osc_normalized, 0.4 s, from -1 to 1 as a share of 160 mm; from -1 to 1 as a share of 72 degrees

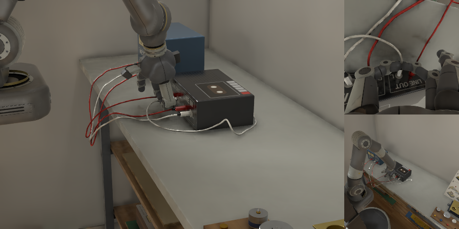R 486 10 33, 21 29 -93, -5 96 29, 0, tips 0 -13 158, 30 98 175, 0 9 160, -30 101 174. Base. Camera -21 -1443 571, 32 88 -35, 94 -35 -1

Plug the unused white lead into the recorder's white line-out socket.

[0.020, -0.007, 0.000, -0.069, 0.002, -0.002, 1.00, 0.000, 0.000, 0.000, 0.000, -0.021, 0.006, 0.000, 0.000, 0.000, 0.000, -0.008, 0.004, 0.000, 0.000, 0.000]
